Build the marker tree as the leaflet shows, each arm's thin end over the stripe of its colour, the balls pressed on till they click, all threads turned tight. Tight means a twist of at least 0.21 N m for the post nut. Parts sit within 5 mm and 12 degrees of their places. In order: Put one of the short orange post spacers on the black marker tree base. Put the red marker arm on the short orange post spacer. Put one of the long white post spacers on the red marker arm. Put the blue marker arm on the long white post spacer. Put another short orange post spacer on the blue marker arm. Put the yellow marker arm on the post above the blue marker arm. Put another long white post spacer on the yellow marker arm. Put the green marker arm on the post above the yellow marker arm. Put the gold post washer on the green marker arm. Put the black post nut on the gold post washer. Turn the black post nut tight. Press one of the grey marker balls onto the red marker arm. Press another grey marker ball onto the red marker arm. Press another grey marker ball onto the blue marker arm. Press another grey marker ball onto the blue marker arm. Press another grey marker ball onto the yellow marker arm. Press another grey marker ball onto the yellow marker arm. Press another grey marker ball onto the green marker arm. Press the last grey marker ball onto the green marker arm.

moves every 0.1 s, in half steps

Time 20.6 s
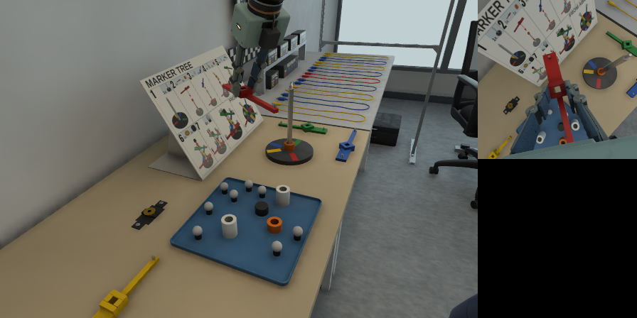C531 R502557431478591536588503547032e548455333

R597468582500534498500
R593474581501532496500
R589478581503530496500
R579490573502528498500
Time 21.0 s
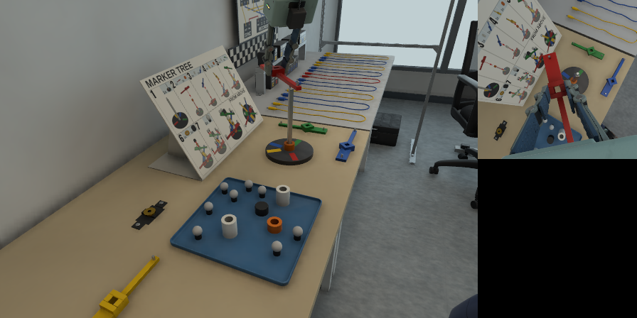C531 R522552449488591540597501525032e548457340

R565500558500522498500
R545514542500516498500
R528528527502510498500e484520520
R512530512e486516510
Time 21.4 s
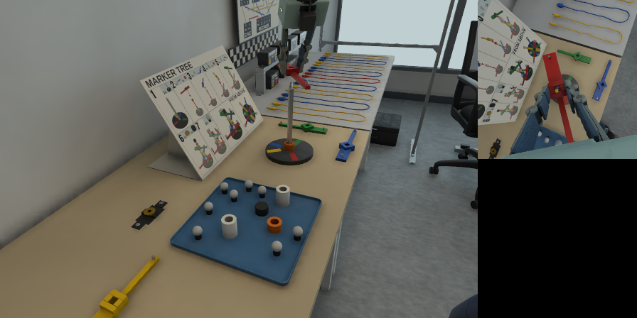C531 R531556457494591541599500515032e546461347

R504522503502502500500
R502510500
hold
hold
hold
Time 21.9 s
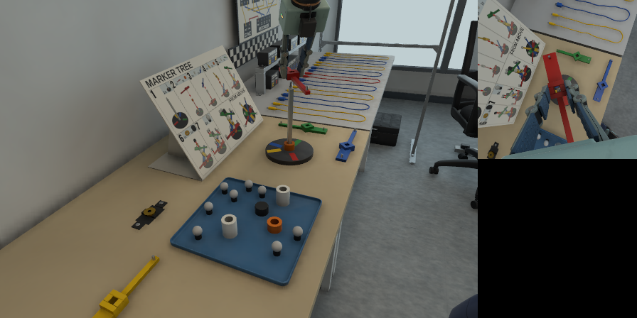C531 R531558457493591542599501514032e545462347

R498510500498500500500
R498520500
R498526500498500498500
R500528500
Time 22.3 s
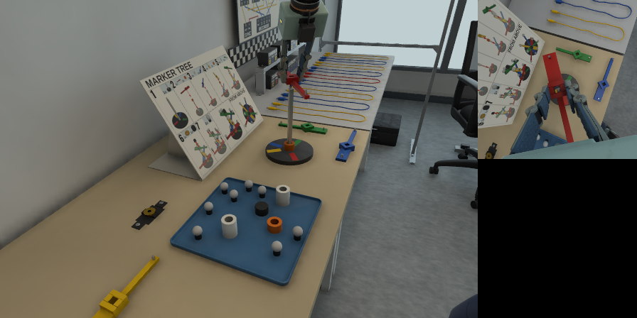C531 R531562457494591540599500514032e544463349

R500532500
R500540500
R500554500
R500572500
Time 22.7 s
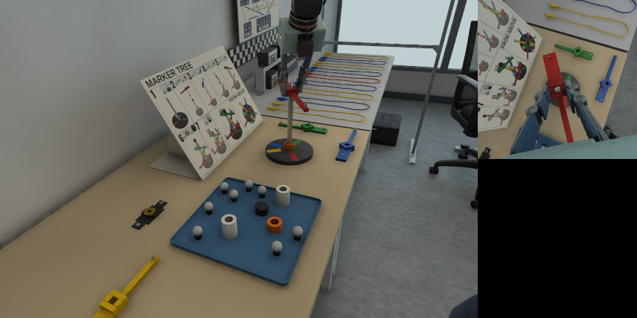C531 R531571457495591540599500514032e543467352

R500588500
R498596500e484540534
R498598498e486542536
R498594498e493540539
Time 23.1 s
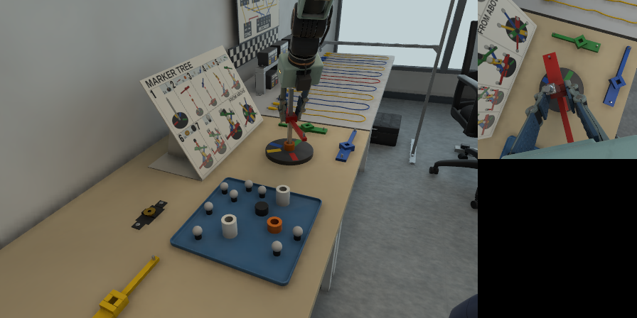C531 R531592457495591540599500514032e540475359

R500580500e498536536
R500560500e499528528
R500540498
R498522500500500500513
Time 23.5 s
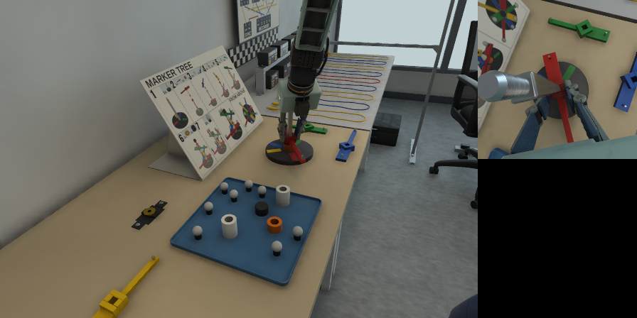C531 R531606457495591540599500514032e539481365

R498510500
R498504500
hold
hold
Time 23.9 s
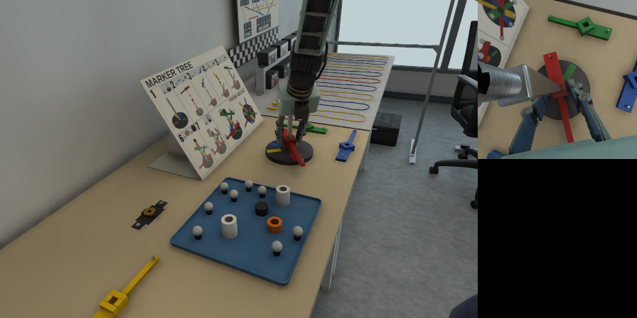C531 R530608457495591540599500514045e539482366

hold
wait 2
R501488494
R502474486
R502460474500502500500
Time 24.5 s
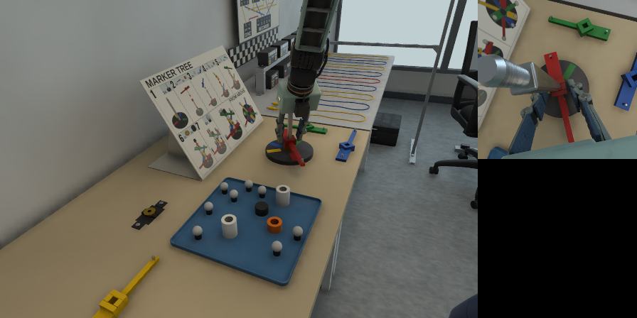C531 R530605456494591540599500514045e539480364

R499454461500504500500
R489458435502510500500
R483468412504516501500
R476480394504522501500
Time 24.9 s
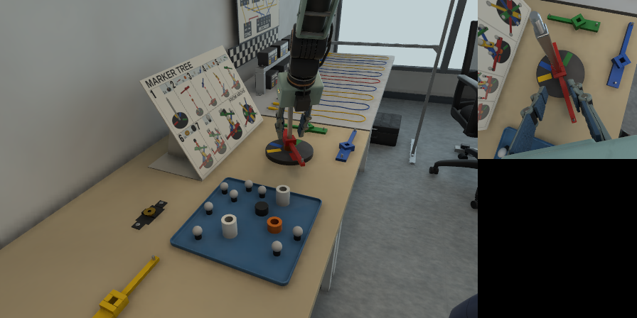C531 R529597445496591542600500509045e537471350

R473486386504524499500
R470492383505526497500e446534344
R469496385504526499500e453550338
R470500383504526499500e468560336
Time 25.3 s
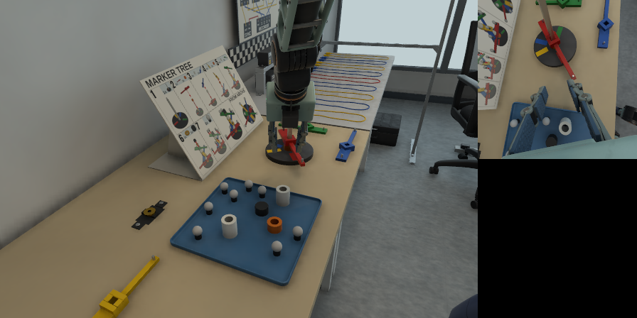C531 R523594417505589545599500489045e528476318

R470502383505528497500
R472508394505526497500
R477514413504522499500
R488526443502516498500
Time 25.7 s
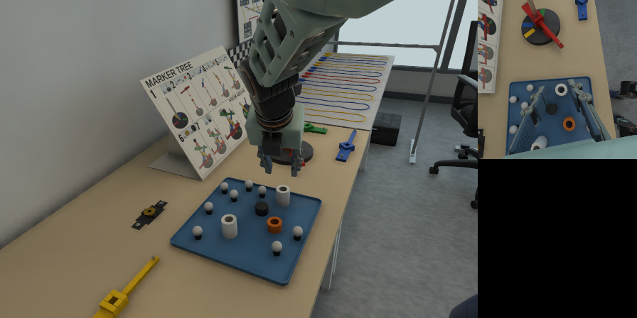C531 R517595394514587547596500471045e527489289

R493534470502510498500
R499532494500506498500
R503524505
R503512507
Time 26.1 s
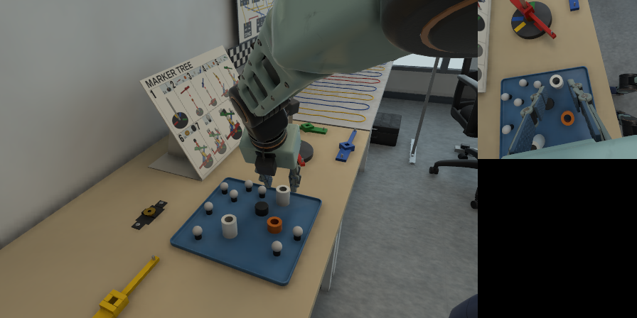C531 R517601391518587547594499465045e525496286

R500504502
hold
hold
R501510506
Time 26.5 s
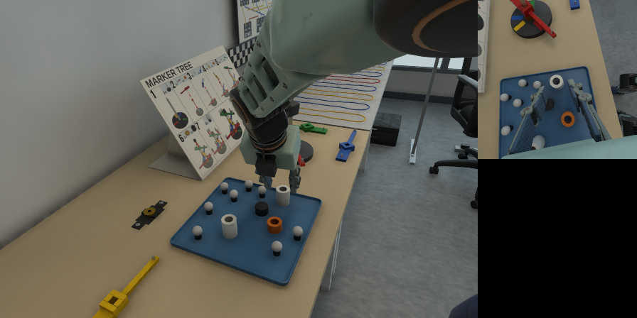C531 R517602391517587546594499466045e525496286

R504522515
R506536521
R508540524
R507534519e486518522
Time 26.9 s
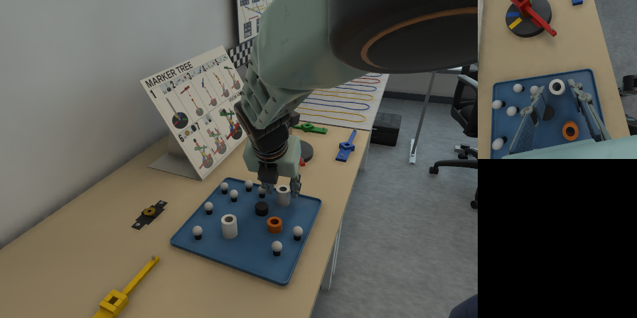C531 R518610396518587546594499465045e522499292

R504522511500498502475
R501510504
R502504502
R500502500
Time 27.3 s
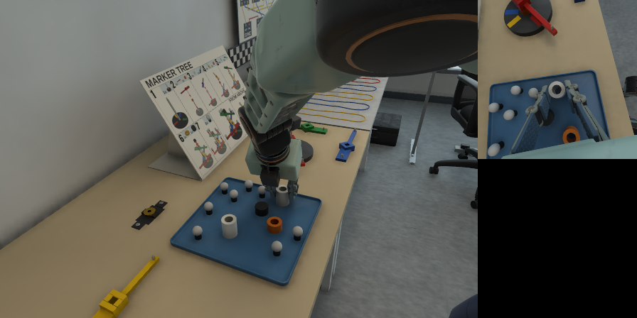C531 R519612397517587546594500466031e520500294

hold
hold
hold
hold
R500490500
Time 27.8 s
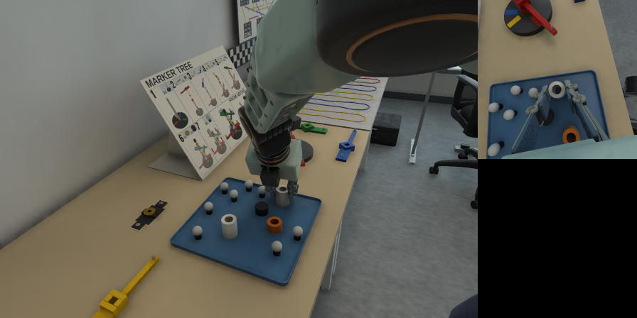C531 R519612397517587546594500466031e520500294

R500474502
R502450513
R505428529
R511414551
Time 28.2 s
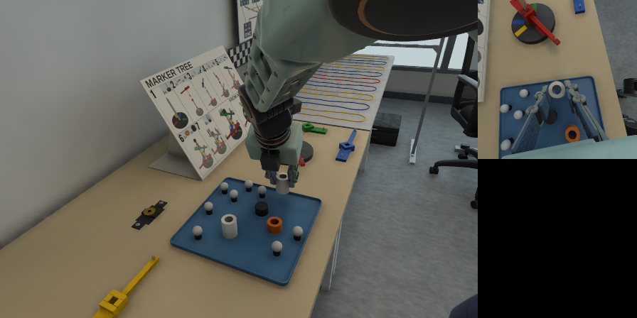C531 R519604399516587546594500467031e522494295

R516408572e506462538
R516408584e504466549
R517408588
R519410591
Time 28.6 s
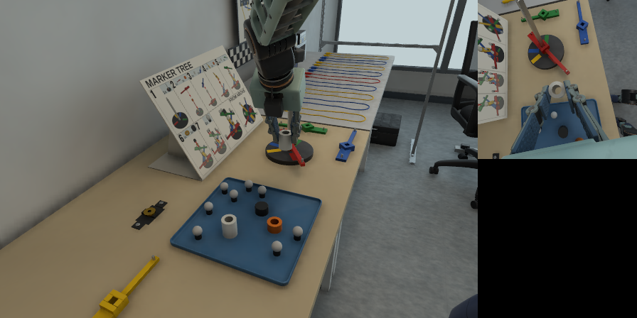C531 R522582417516587546594500466031e524485306

R518410593
R518414593
R518414593
R519422591e508488568
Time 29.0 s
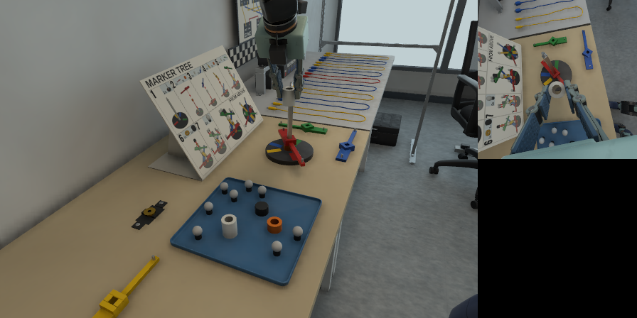C531 R526562437517587546594500466031e526478322

R517430586e508494568
R514448573
R510466559502500500500
R507492542
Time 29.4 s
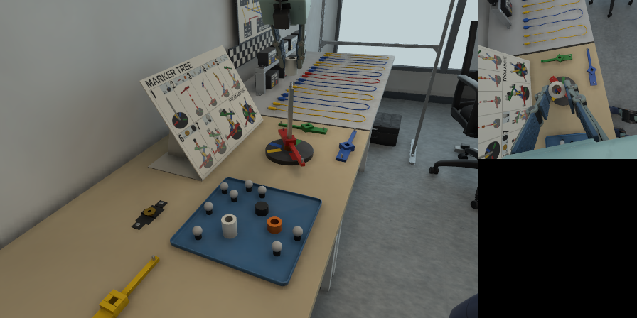C531 R529550454517587546594500466031e529477336

R505518527
R502526513
R500522502
R500512498
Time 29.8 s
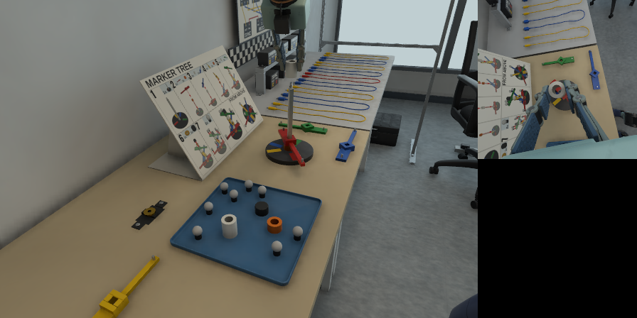C531 R530554458517587546594500466031e528479339

R500504500
hold
hold
R500510498
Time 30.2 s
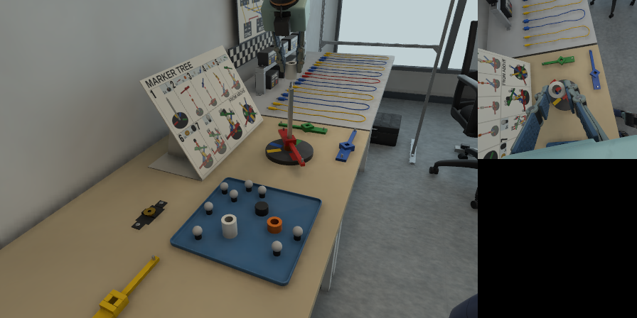C531 R530555458516587546594500466031e528479339

R500522498500502500500
R500530500
R500534502
R500540500
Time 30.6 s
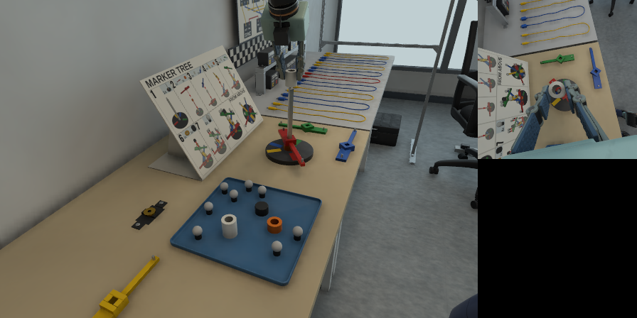C531 R530561457517587546594500465031e527482340

R500546498
R500568500e487532506
R500590500
R500604500
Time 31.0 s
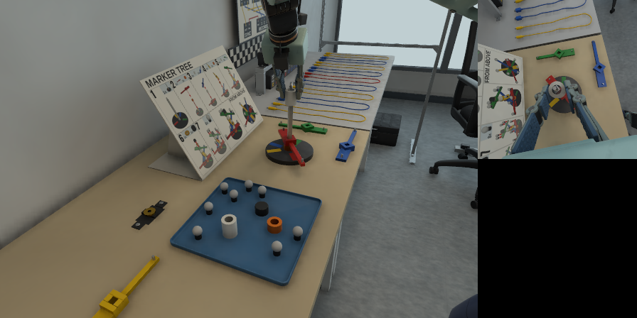C531 R530576457517587546594500465031e524488342

R500602500
R500592500
R498574500
R500548500e493528507
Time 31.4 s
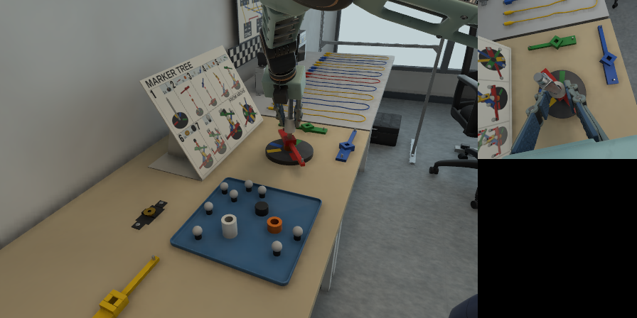C531 R530596457517587546594500465031e522497346

R500526500500500500513e494518501
R498512498
hold
R500502500
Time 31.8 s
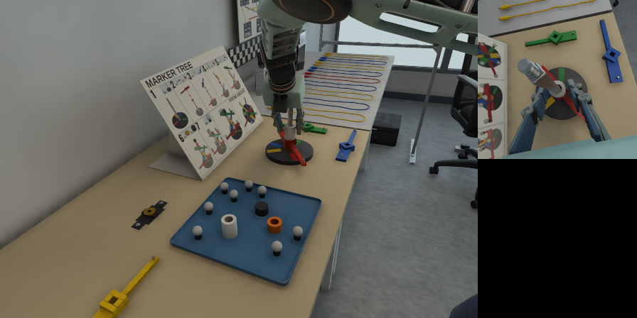C531 R530600457517587546594500465044e521500346

hold
hold
hold
R497490493
R496476487
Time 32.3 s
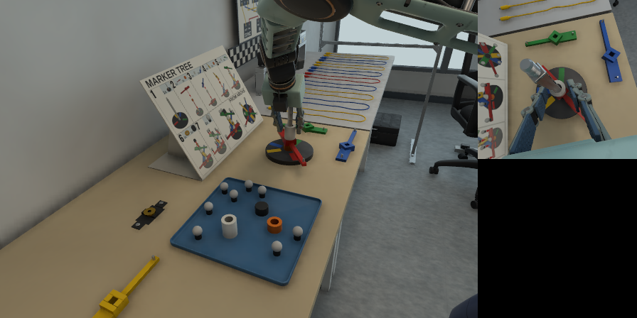C531 R530599456517587546594500465044e521500346

R492458476500498500500
R491448468498496502500
R500458464493490503500
R514476464487484504500
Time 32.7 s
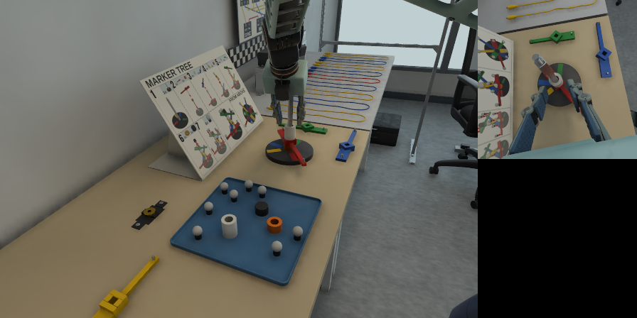C531 R529589449513589544596500471044e523490340

R533496471481476505500
R556508483475468504500e564428562
R579518502471464505500e577444593
R598522519467462502500
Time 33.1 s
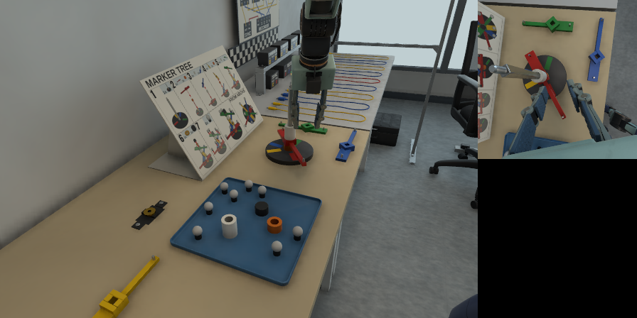C531 R543591447501596528600500495044e536475352

R610528535465462500500
R612532544468462498500
R606536543472468497500
R593540539476474496500
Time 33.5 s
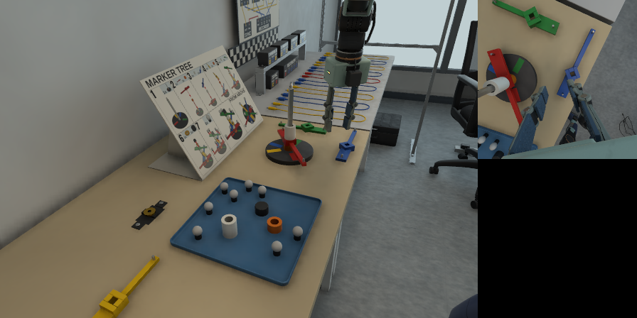C531 R566598456498600506598500521044e552479378

R566546530484480497500e535558567
R541550519492488499500
R519540509498494498500
R506526503500498498500
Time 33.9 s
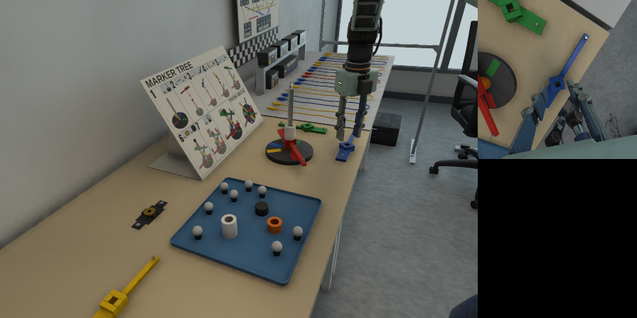C531 R574608460500600499596501529044e558489389

R500512500
hold
hold
hold
R498512500
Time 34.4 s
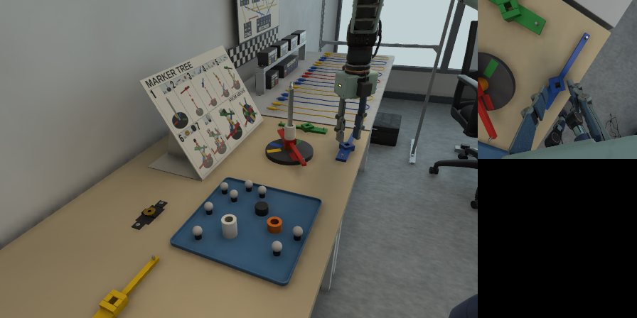C531 R574609460500600499596500529044e558490389

R498524500500502500500
R500526500
R500520500
R500512500
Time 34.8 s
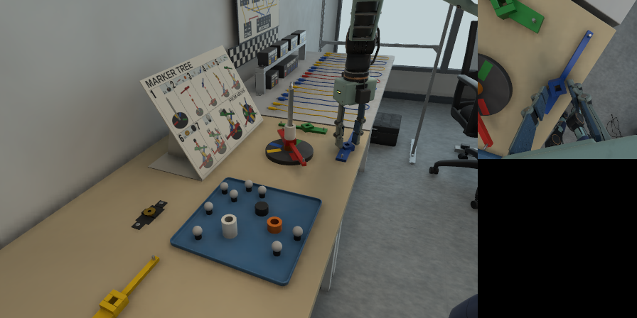C531 R574614460500600499596500528044e558493391

R500506502
hold
hold
R500500500500500500477
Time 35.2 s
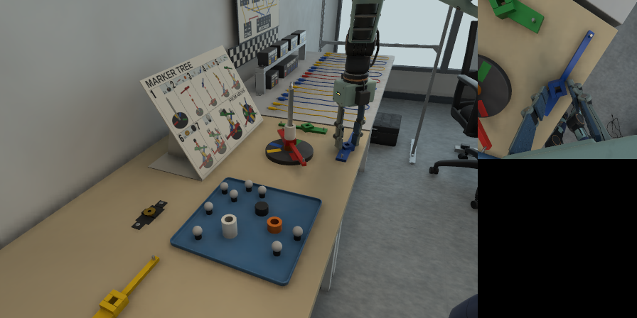C531 R574615460500600499596500528044e558493391

hold
hold
hold
hold
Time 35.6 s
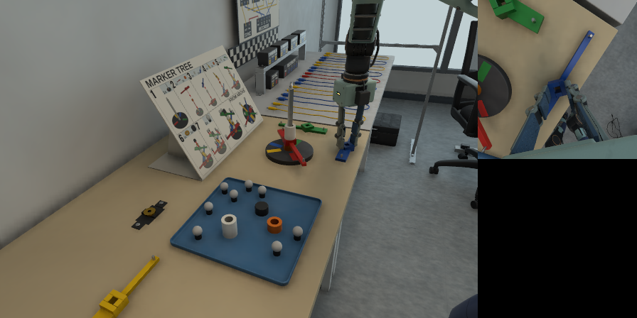C531 R574615460500600499596500528032e558493391

hold
hold
hold
R500490500
R498474500500498500500
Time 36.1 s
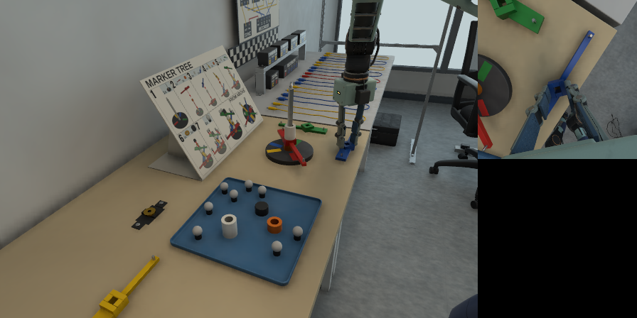C531 R574614460500600499596500528031e558493391

R492450499500492500500
R482428499500482500500
R466410498500466500500e493452468
R450398497498450500500e492450464
